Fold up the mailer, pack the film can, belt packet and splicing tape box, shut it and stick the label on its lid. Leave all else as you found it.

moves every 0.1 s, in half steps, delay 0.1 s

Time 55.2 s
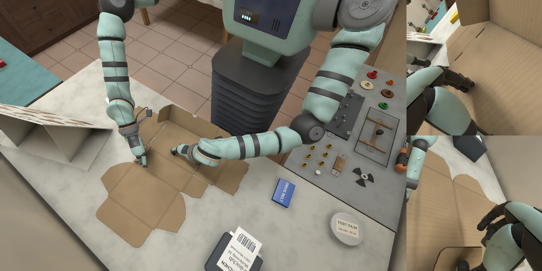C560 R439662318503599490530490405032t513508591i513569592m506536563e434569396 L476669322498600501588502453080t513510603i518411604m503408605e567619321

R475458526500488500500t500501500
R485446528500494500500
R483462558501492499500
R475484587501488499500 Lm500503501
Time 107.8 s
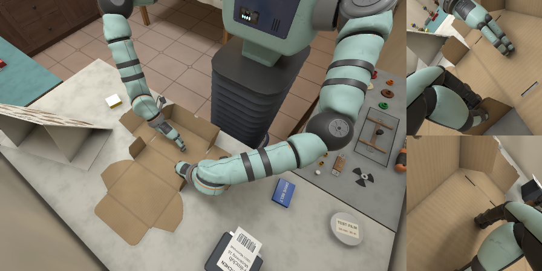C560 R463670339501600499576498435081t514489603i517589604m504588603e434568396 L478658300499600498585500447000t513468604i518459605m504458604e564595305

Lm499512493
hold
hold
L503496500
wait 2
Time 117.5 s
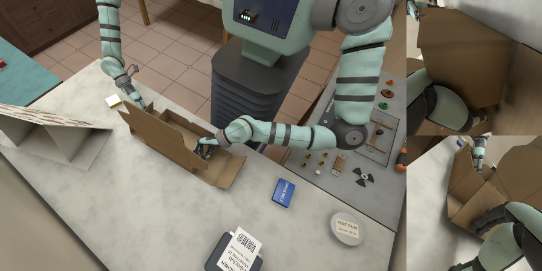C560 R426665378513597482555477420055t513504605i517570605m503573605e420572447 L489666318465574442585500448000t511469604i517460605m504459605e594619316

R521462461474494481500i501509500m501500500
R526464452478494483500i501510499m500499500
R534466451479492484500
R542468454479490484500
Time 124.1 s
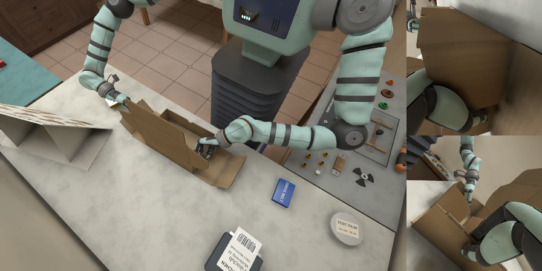C560 R421658369539588472572452449000t512532604i515542605m504543604e423583430 L489666318465574443585500448000t511469604i517460605m504459604e594619316

R516464490511500514500
R514464489511500514500
R517464489511500514500
R520466486511500514500
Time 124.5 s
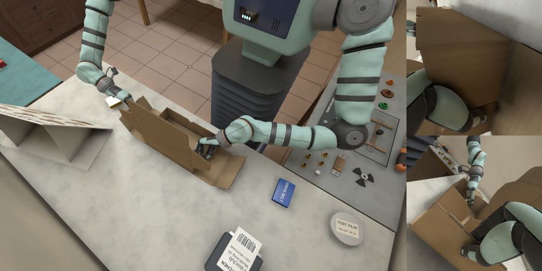C560 R424652367530593479576464446000t512532604i515542605m504544604e420571433 L489666318465574442585500448000t511469604i517460605m504459604e594619316

R522468485511500514500
R522470485511500514500t503518493i501486494m500494497
R523474486510500513500
R516484490505500509500
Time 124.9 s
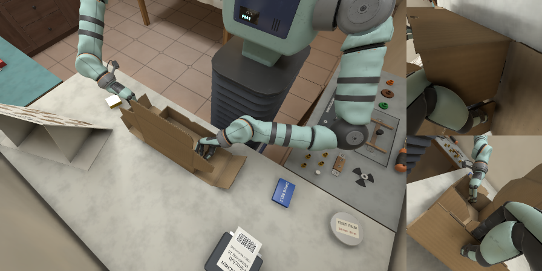C560 R428645364517598488579479443000t512533604i516543605m504544605e420561433 L489666318464573442585500448000t511469604i517460605m504460604e594619316

hold
Ri499488494
hold
hold
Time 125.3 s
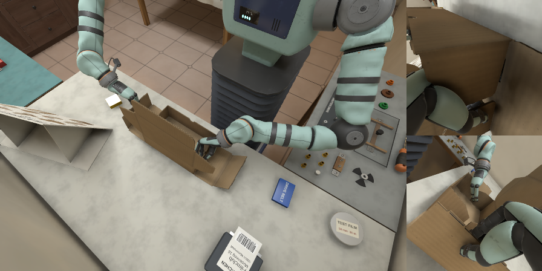C560 R429643363513599490580483443000t513532604i518542605m504544605e420558432 L489666318464573442585500448000t511470604i517460605m504460604e594619316

R504496499501500501500
R514494492510500513500
R526492484516498523500
R532492478521500527500
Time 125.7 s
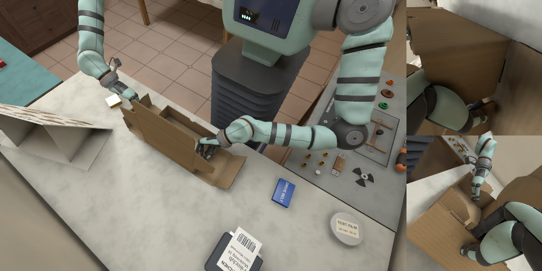C560 R430643363509599493581488442000t513533604i517543605m504544605e421556431 L489666318464573442585500448000t511470604i517460605m504460604e594619316

R534492475522500529500
R539490474521500530500
R539490474518500527500
R524494482512500516500
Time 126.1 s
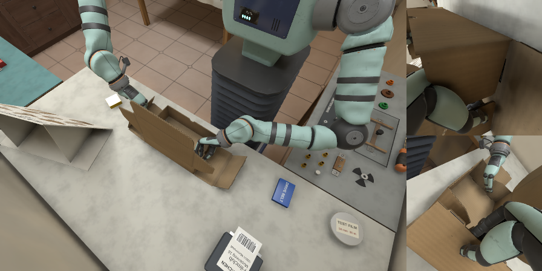C560 R437642358488599509580515443000t513532604i517543605m504544605e425545418 L489666318464573442585500448000t511470604i517461605m504460604e594619316

R510496493
hold
hold
hold
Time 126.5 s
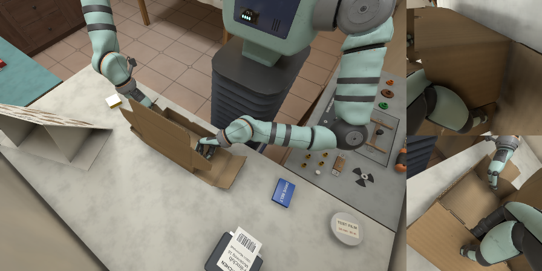C560 R439641356480597514579524444000t513533604i517543605m504544605e429540411 L489666318465573442585500448000t511470604i517461604m504460604e594619316

R501498499500500500500
Rt501509497i500493498m500496498
Rt499500500i500499500m500499500
Rt500499500i500501500m500501500
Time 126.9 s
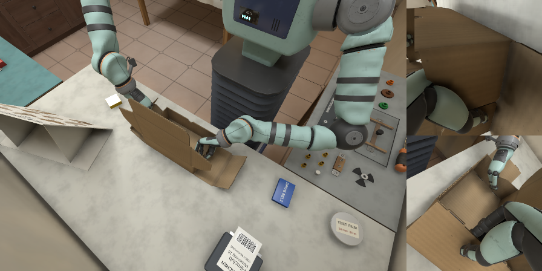C560 R439641356480597514579524444000t513533604i517543605m504544605e429540411 L489666318465573442585500448000t511470604i517461604m504460604e594619316

Rt500499500i499501499m500502500
Rt500500499i500505500m500503500
Rt500500499i500504500m500504500
Rt500494499i500514499m500509500
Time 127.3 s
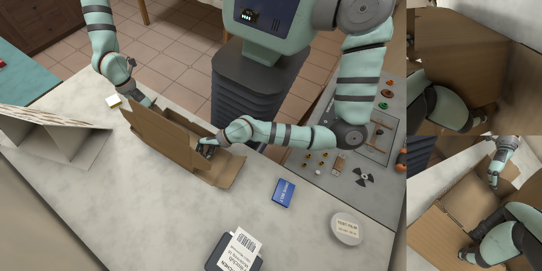C560 R439641356480597514579524444004t513528605i517543606m505545605e429540411 L489666318465573442585500448000t511470604i517461604m504460604e594619316

Rt500487499i500522497m500514500
Rt500481499i500521499m499515501
Rt501482498i501514499m499512500
Rt500492500i501505501m499507500
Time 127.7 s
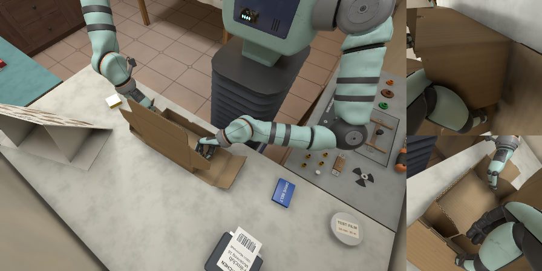C560 R439641356481597514579524444030t512517604i517561604m504558605e429540411 L489666319465573442585500448000t511470604i517461604m504460604e594619316

Rt500501501
Rt500506501i500499500
hold
R491486508t500494500i500508500m500509500
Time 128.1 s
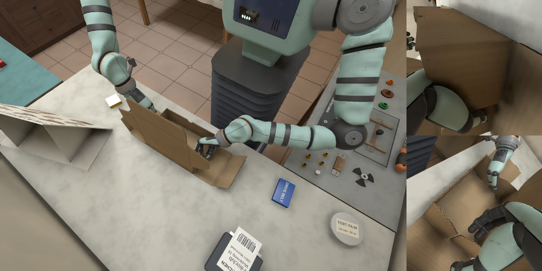C560 R439641356481597514579524444042t513510604i518566605m504565605e429540411 L489666319465574442585500448000t511470604i517461604m504460604e594619316

R470464523499502499500i500509500m500510500e486490546
R448460544496506496500t500492500e471506586
R434478564493514493500e468522605
R425492575492518491500
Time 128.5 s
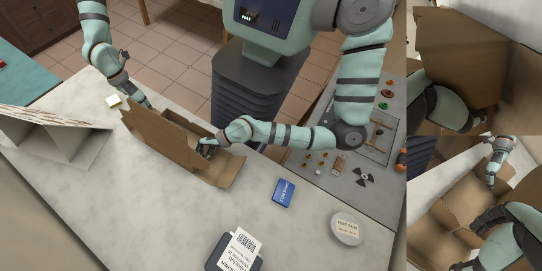C560 R435637360482597513579523442053t513507605i518572605m503573605e426540422 L489666318465574442585500448000t511469604i517461604m504460604e594620316

R422498578490518490500i500501500
R430510575490520490500
R442530572489522488500
R465556561489522488500
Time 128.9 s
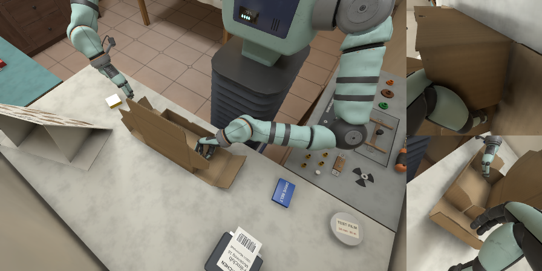C560 R417636378492599507570511429058t513504604i518574605m503575605e422545443 L489666319465574442586499448000t511470604i517461604m504460604e594619316

R492580547490522490500
R509590530490518493500
R512584516493510496500
R511576506
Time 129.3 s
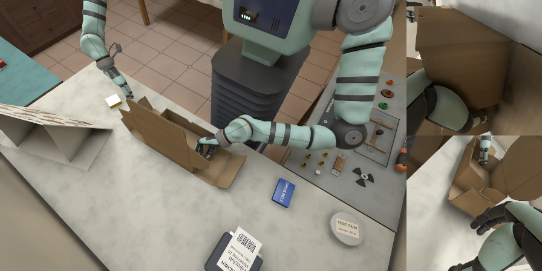C560 R413653389500600500558499419058t513504604i518574605m503575605e421557451 L489666319465574442586499448000t511470604i517461604m504460604e594619316

R508572500500502500500
R506552497
R504520499
R503502500
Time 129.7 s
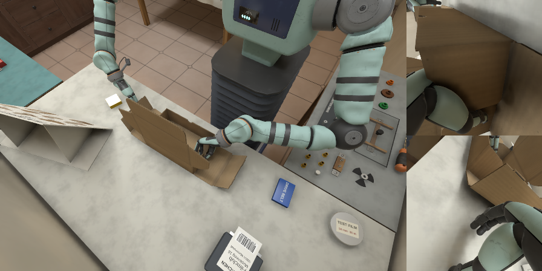C560 R414668390502600499557498418058t513504604i518574605m503575605e420569448 L489666319465574442586499448000t511470604i517461604m504460604e594619316

hold
hold
R527496474
R551496452
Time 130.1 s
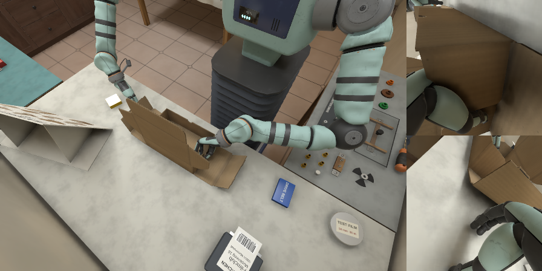C560 R415669389501600499557498418058t513504604i518574605m503575605e420569448 L489666319465574442586499448000t511470604i517461604m504460604e594619316

R546498456
R533496468
R520492478494498497500
R512490483487498493500
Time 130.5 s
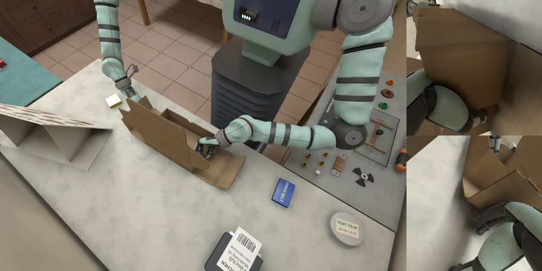C560 R424669380502600498557498418058t513504604i518574605m503574605e420569442 L489666319465574442586499448000t511470604i517461604m504460604e594619316

R509484483481498485500
R507476485474498481500
R505472485469498480500
R506472483468496478500
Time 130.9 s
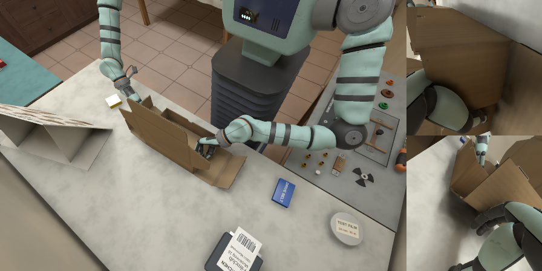C560 R425666377511598485557481420058t513504604i518575605m503574605e421574447 L489666318465574442585499448000t511470604i517461604m504460604e594619316

R512468475471496478500
R519464465474496481500
R526464455478494483500
R534466451479492484500e501516475
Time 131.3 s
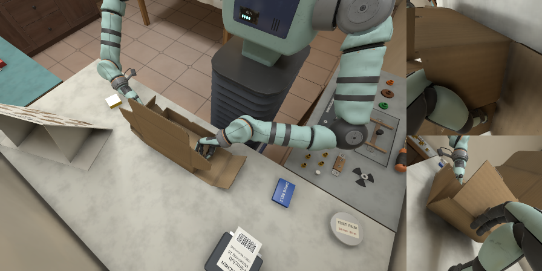C560 R429658370529588463554453430057t513504604i518574605m503574605e422580449 L489666318465573442585500448000t511470604i517461604m504460604e594619316

R542468454479488484500
R548472460482486484500
R543480464486484486500i500503500
R537490470490484490500i500504500
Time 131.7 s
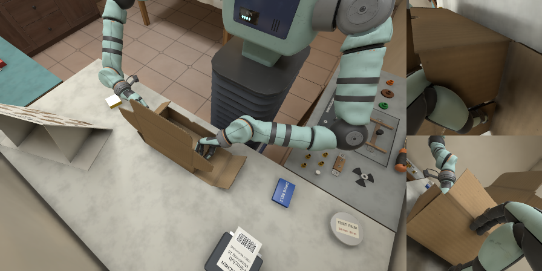C560 R438651360543578454553437443056t513504604i518571605m503575605e422584443 L489666318465573442585500448000t511470604i517461604m504460604e594619316

R535496472496486496500i500506500
R536500471501486501500t500501500i500506500m500499500
R539506468505484509500i500508500
R539508468510486513500i500511500
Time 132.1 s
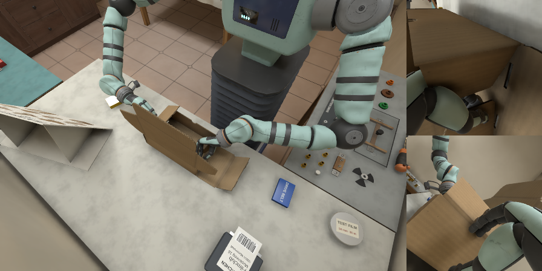C560 R444651355550575457557434451051t513504604i517566605m503569604e423587436 L489666318464572441585500448000t512470604i517460605m504462603e594619316

R530508477510492510500i500515500m500506502
R522506485506496506500i500518500m500510503
R516504490i500521499m500512503
Ri500523499m500515504
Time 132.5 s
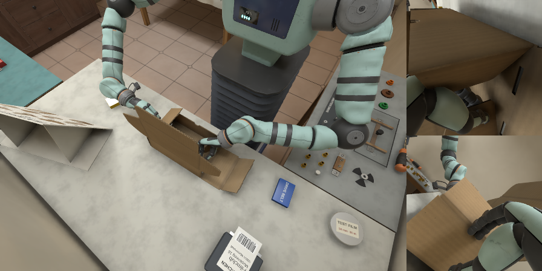C560 R447651353548579462563438452046t513505604i517563605m503565603e423586432 L490666317463571440585500448000t512471604i517460605m504463602e595620316

Ri501525498m500516503
Ri501526497m500517503
Ri501527497m500518503
Ri500527496m500518502
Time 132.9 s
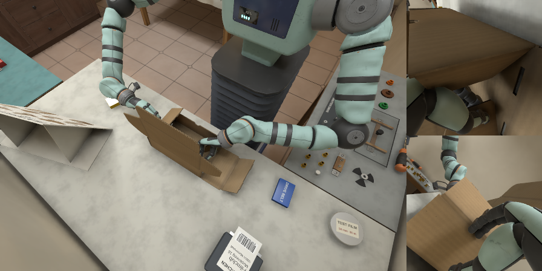C560 R446651353548579462563438452049t513505604i518566605m504568604e423586432 L490666317463571440585500448000t512471604i517460605m504463602e595620316

Ri500527496m499518502
Ri500527495m499518501
R509506492i500527495m499517501
R500508497m499516500
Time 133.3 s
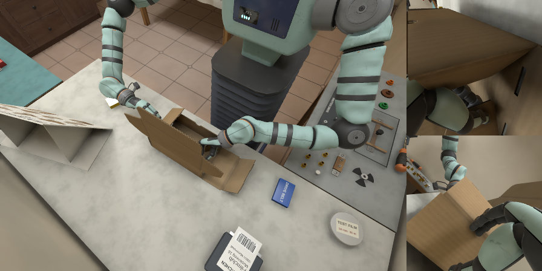C560 R446651353549579462563438453055t513505604i518572605m504574606e423586432 L490666317463571440585500447000t512472604i517460605m504464602e596619316

R493506501
R487504504m499508499
R484498507501500499500i500514495m499503499
R484492507499500496500i500509497m499499500
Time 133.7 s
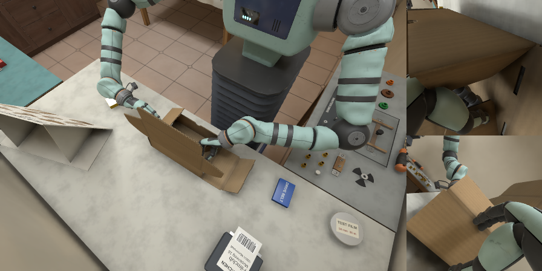C560 R443652354549579463563439453068t513505604i518586604m503586606e423586432 L490666317463572441585500448000t513471604i517460605m504463602e595620316

R489492505497500497500i500493501m500492500
Ri500482504m500489500
Ri500482503m501490499
Ri500488502
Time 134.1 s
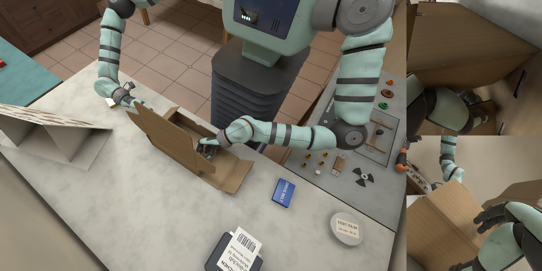C560 R441651355551577462562436454064t513505604i518585603m503579606e423587432 L489666318464572441585500448000t512470604i517460605m504462603e594620316

hold
Rm500499500
R500500503
R500502503
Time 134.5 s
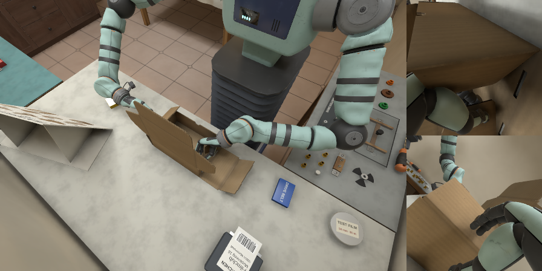C560 R441651355550577462562437454056t513505604i518573605m504574605e423586432 L489666318464572441585500448000t512470604i517460605m504462603e594620316

R499500501
hold
hold
R516484502500504500500
R530472502499508499500
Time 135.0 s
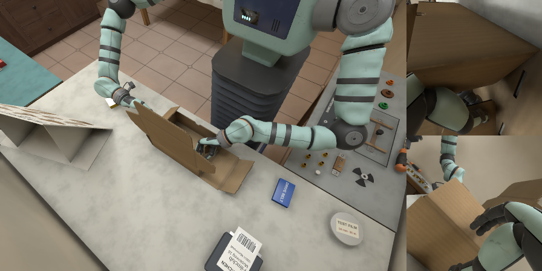C560 R441651355550577462562437454056t513505604i518573605m504573605e423587432 L489666318464572441585500448000t512470604i517460605m504462603e594620316

R537474501
R538482497500504497500
R534492489
R530502485499500499500
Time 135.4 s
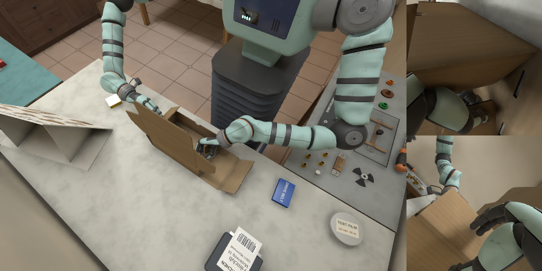C560 R449647355549577459559436451056t513505604i518573605m504573605e422583437 L489666318464572441585500448000t512470604i517460605m504462603e594620316

R526512484
R523518486501500501500
R517520489506500506500
R514520492507500507500
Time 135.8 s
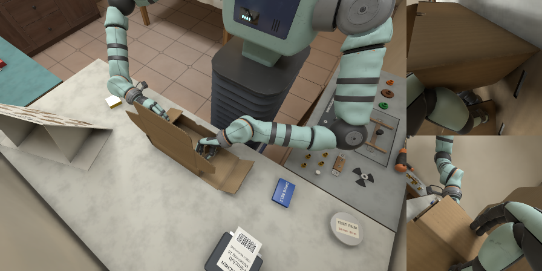C560 R454649351549577459559436451056t513505604i518573605m504573605e423586435 L489666318464572441585500448000t512470604i517460605m504462603e594620316

R509514495t500501500
hold
hold
Rt500503501
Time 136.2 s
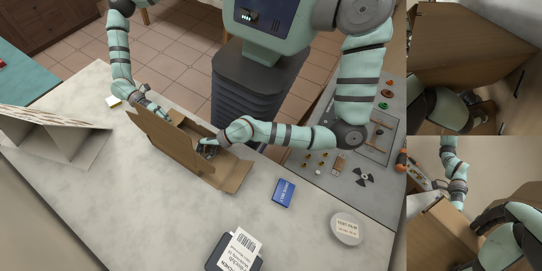C560 R456652350547579461561439449057t513504604i518573605m504573605e423587433 L489666318464572441585500448000t512470604i517460605m504462603e594620316

R504500499500500503500
R507502496505498509500t500508500i500496500m500498500
R509504492512496516500t501509500
R509506492518496522500
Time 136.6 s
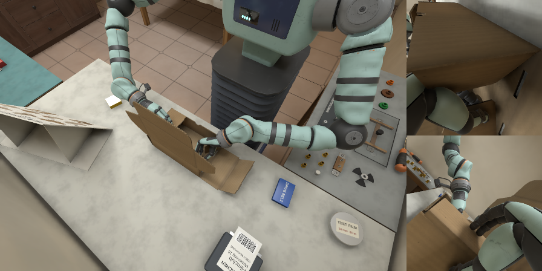C560 R456652350545581463563442448057t512504605i518573605m503573605e423585433 L489666318464572441585500448000t512470604i517460605m504462603e594620316

R509508492522496526500t500508500m500498500
R507510493523496527500
R507512496523498530500
R507514496523500530500i500498500
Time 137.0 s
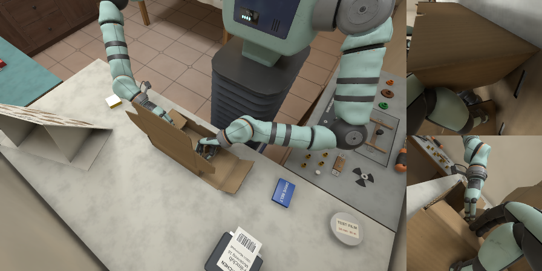C560 R457655349527594480574466442050t513508605i518570605m503571605e422577426 L489666318464572441585500448000t512470604i517460605m504462603e594620316

R503516497523500530500t500507500i500496500m500497500
R500522500522500529500i500496500
R497528503519500523500t500506500i500495500m500496500
R494534503512500516500t500506500i500496500m500496500
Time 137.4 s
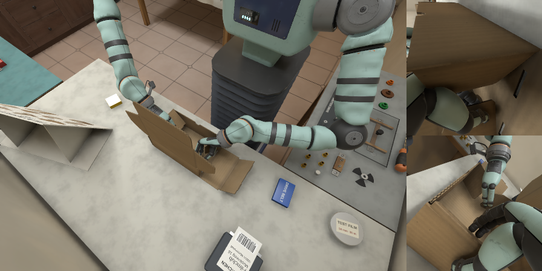C560 R457660349506600495579493439043t513513605i518567605m504569605e424566414 L489666318464572441585500448000t512470604i517460605m504462603e594620316

R491536503505500509500i500495500m500496500
R487522504t500506499m500496500 L500510503
R486506503t500505499i500495500m500496500
R484500501t500504499i500495499m500496500
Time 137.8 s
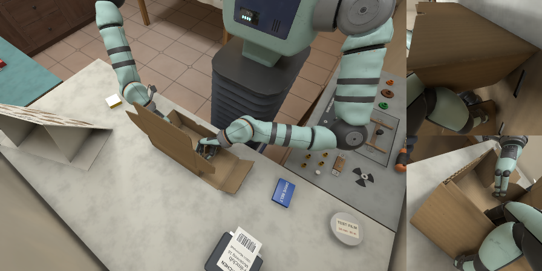C560 R455666350501600500579499439034t513518604i518564605m504565605e426567409 L490666318464572441585500448000t512470604i517460605m504462603e594620316

R486500503i499495499
R486500503
R487498501t500501500
Rt500502500i499495499m500496499
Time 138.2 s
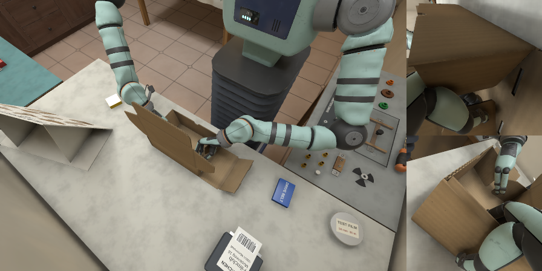C560 R453666350501600500579499439031t513521604i518564605m504565606e426568410 L489666318464572441586500448000t512470604i517460605m504462603e594620316

Rt500504499i500493499m500494499
R496498501t500505499i500492499
Rt500506499i500491499m500493499
Rt501506499i499490499m500493499
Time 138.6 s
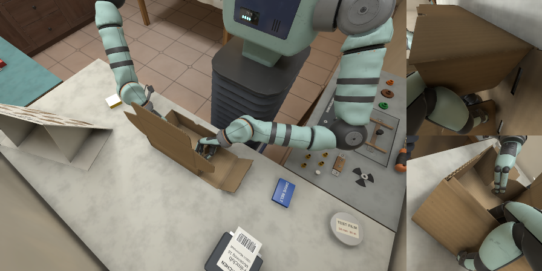C560 R452666350501600500579499439027t513524603i518563605m504564606e426568410 L489666318464572441585500448000t512470604i517460605m504462603e594620316

Rt501507498i499490498m500493498
Rt501508498i499490498m500493498
Rt501510498i500488498m500491498
Rt501510497i500488497
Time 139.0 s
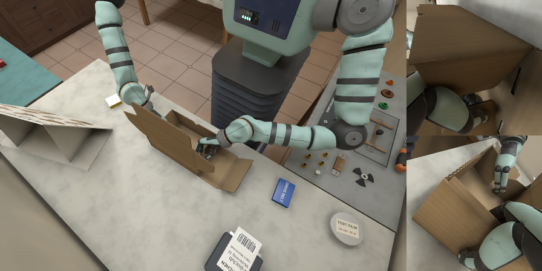C560 R452666350500600500579499439024t513525603i518561605m504563606e426568410 L489666318464572441585500448000t512470604i517460605m504462603e594620316

Rt501511497i499487497m500491498
Rt501512496i499487497
Rt501513496i499487497
Rt501515495i499485496m500490497
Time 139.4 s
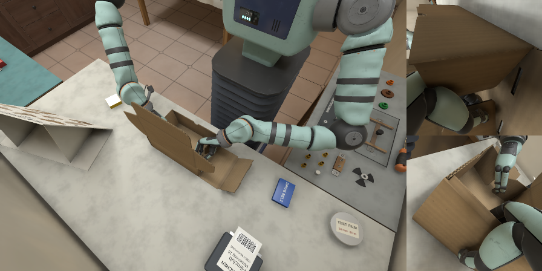C560 R452666350500600500579500439022t513526603i518560605m504561606e426568410 L489666318464572441585500448000t512470604i517460605m504462603e594620316

Rt502516495i499485496
Rt502517494i499484496m500489497
R497496500500500500500t502518493i500483495
Rt502519493i500483495m500489497
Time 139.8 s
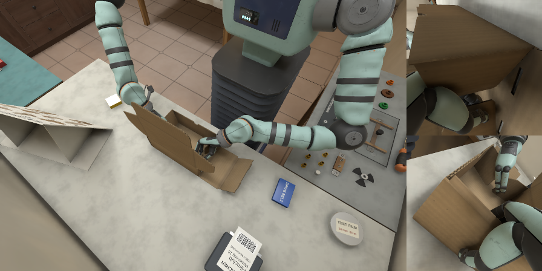C560 R452666350500600500579500439019t513527603i517558605m504560606e426568410 L489666318464572441585500448000t512470604i517460605m504462603e594620316

Rt502520492i499482494m500489496
Rt502521492i499482494m500488496
Rt502522491i499481494
Rt503523490i499481493
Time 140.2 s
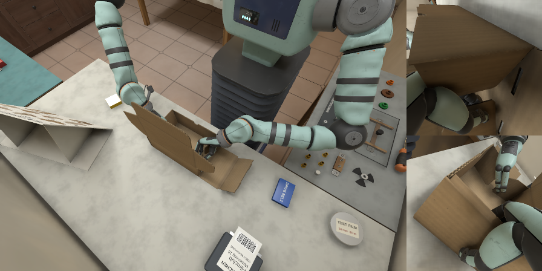C560 R452666350500600500579500439017t513528603i518557605m504558606e426568410 L489666318464572441585500448000t512470604i517460605m504462603e594620316

Rt503524489i499480492m500488495
hold
Rt503525488i499480492m500488495
hold
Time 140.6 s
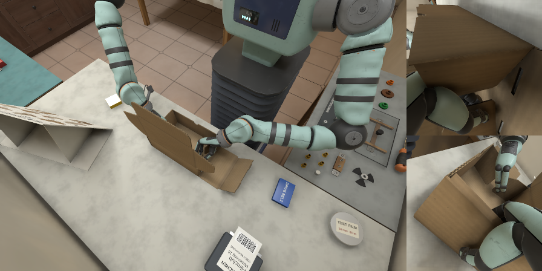C560 R452666350500600500579500439014t513529603i519555605m503557606e426568410 L489666318464572441585500448000t512470604i517460605m504462603e594620316

Rt503527487i497479491m501488495
hold
Rt503528486i499478491m501487495
Rt504529485i501478491
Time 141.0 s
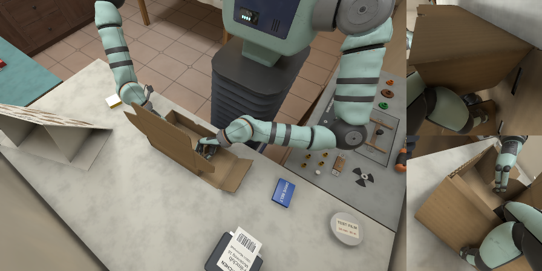C560 R452666351500600500579500439013t513530603i515554605m504556605e426568410 L489666318464572441585500448000t512470604i517460605m504462603e594620316

hold
hold
Rt503530484m499490495
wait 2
R503498500491500508500t502526487i494482492m500491496
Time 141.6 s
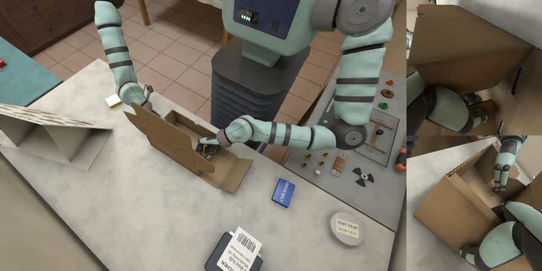C560 R451666350500600500579500438011t514530603i523552605m504554605e426568410 L489666318464572441585500448000t512470604i517460605m504462603e594620316

R503500500481498518500t501520491i494487494m500494497
R501500501477498519500t501515494i495490496m500496498
R499502499477500519500t501512496i499492497m500497498
R497504497477500519500t502509497i500494498m500497499
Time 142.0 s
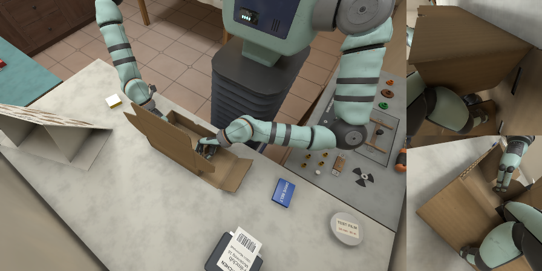C560 R452667350490599489579501439011t513530603i517553604m503554605e425567413 L489666318464572441586500448000t512470604i517460605m504462603e594620316

R497506500478498521500t501507498i500495498m500497499
R496508498477498522500t501506498m500498499
R496510498477500519500t500505498i499496499
R494514500t500505499m500499500
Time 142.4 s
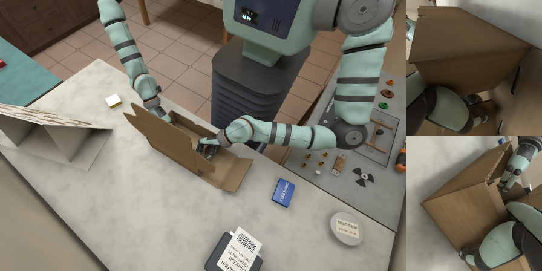C560 R451667350476593472580502440012t514529603i518553604m503554605e424568416 L489666318464572441586500448000t512470604i517460605m504462603e594620316

R494518500496500504500i500497500
R494524500i500496499m500498500
R494530503i500496499
hold
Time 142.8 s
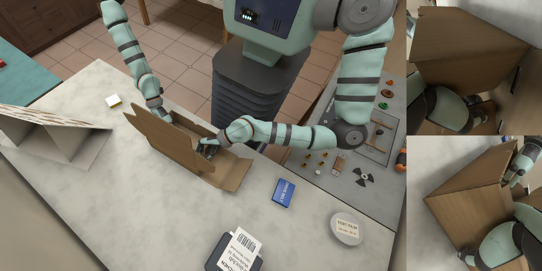C560 R451668349472590468579503439013t514528603i517552604m503554605e424570417 L490666318464572441586500448000t512470604i517460605m504462603e594620316

hold
Rm500499500
hold
hold
